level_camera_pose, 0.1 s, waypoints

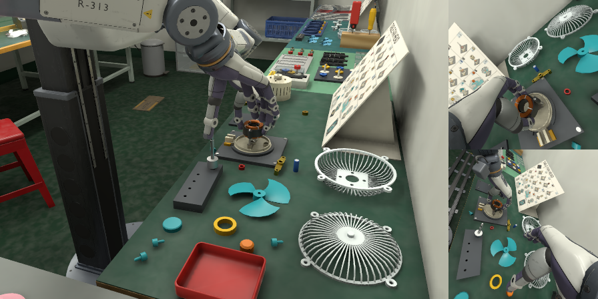R 18 266 586, 0 100 -1, 74 0 67, 96, tips 15 -12 123, 21 106 124, 4 106 125, -13 107 122, -28 104 102. L 74 392 839, 0 100 0, -94 0 33, 47, tips 15 -15 124, 24 -76 126, 6 -77 126, -10 -43 56, -22 -42 51. Base. Camera 459, 0 48 88, 100 0 0
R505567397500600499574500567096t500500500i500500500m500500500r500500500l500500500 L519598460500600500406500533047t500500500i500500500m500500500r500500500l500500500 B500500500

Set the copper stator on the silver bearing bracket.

R505566397500600499575500566096 L519599460500600499406500534033t501484498i499508499m500507499l501501502
